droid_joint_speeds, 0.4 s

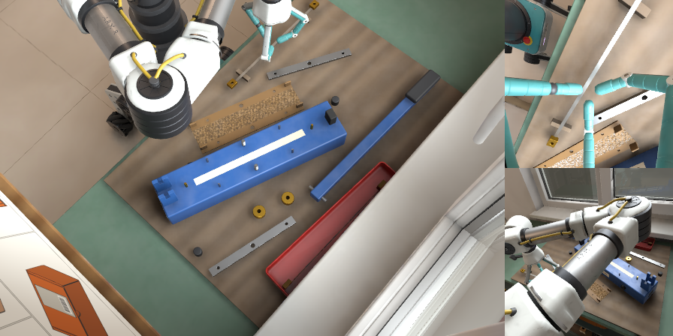R joints 104 28 -98 138 89 -83 118, 393 8 18, 0 0 -100, 99 -14 0, 20, tips 0 -16 167, 14 8 167, -14 8 168. Torso joints 238. Base. Camera 818 -594 1136, -24 27 -93, 82 57 -5

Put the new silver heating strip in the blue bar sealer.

[-0.09, -0.01, -0.09, 0.00, -0.14, 0.03, 0.00, 0.89, 0.000, 0.000, 0.000, 0.000, 0.000, 0.000, 0.000, 0.000, 0.000, 0.000, 0.000, 0.000, 0.000]
